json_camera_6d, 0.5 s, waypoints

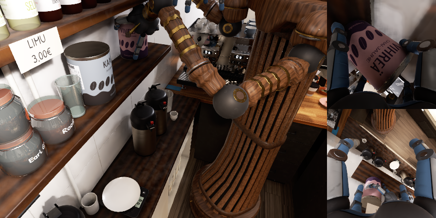R 150 -465 948, 0 81 59, -48 52 -71, 195, tips 0 -110 179, 109 0 179, 0 109 179, -109 0 179. L -138 -369 990, -46 0 89, -89 5 -45, 132, tips 0 79 179, 130 0 171, 0 -73 179, -132 0 168. Camera 1081, 1 -79 -61
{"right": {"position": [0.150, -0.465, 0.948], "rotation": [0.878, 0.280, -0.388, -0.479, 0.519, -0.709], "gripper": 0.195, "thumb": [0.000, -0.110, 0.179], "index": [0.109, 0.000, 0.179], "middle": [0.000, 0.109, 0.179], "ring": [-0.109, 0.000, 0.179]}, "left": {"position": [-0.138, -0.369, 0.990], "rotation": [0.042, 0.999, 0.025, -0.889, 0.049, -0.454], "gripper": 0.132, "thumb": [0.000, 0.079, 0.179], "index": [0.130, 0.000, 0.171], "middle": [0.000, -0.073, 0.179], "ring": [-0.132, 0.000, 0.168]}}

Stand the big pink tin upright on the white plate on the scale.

{"right": {"position": [0.151, -0.466, 0.948], "rotation": [0.878, 0.282, -0.387, -0.479, 0.518, -0.709], "gripper": 0.195, "thumb": [0.000, -0.110, 0.179], "index": [0.109, 0.000, 0.179], "middle": [0.000, 0.109, 0.179], "ring": [-0.109, 0.000, 0.179]}, "left": {"position": [-0.134, -0.369, 0.980], "rotation": [0.039, 0.999, 0.024, -0.889, 0.046, -0.456], "gripper": 0.118, "thumb": [0.000, 0.051, 0.175], "index": [0.129, 0.000, 0.171], "middle": [0.000, -0.034, 0.171], "ring": [-0.117, 0.000, 0.176]}}
